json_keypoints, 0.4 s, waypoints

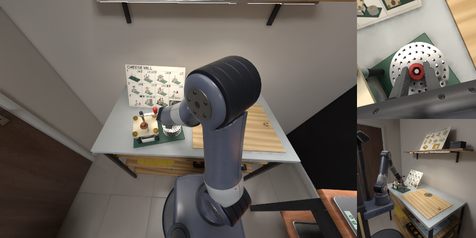R 452 212 90, 49 -4 -87, -8 -100 0, 29. Base. Camera 16 156 680, 62 2 -78, 3 -100 0
{"arm": {"points": [393.0, 216.9, 194.7, 454.3, 235.8, 90.4, 450.3, 187.4, 90.6]}, "base": [0.0, 0.0, 0.000]}

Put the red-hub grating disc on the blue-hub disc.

{"arm": {"points": [392.1, 218.3, 158.1, 453.2, 221.7, 54.3, 451.4, 201.5, 54.6]}, "base": [0.5, -0.5, 0.001]}
